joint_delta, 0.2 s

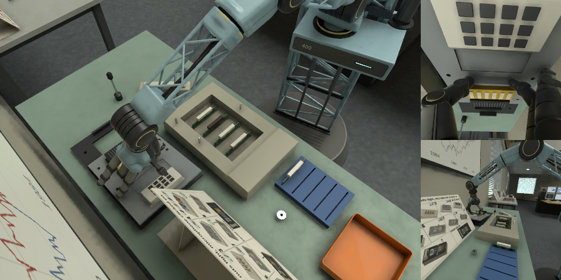R joints 11 55 -14 69 -3 56 -2, 841 -333 74, -6 -23 -97, 96 -27 1, 72, tips 0 -47 175, 30 107 171, 0 48 178, -30 126 155. Torso joints 480. Base. Camera 1115 100 899, -46 -30 -84, -50 87 -3

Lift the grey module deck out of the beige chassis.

R499500499501499499500486t500544486i500502499m500437474r500500500 B500500500
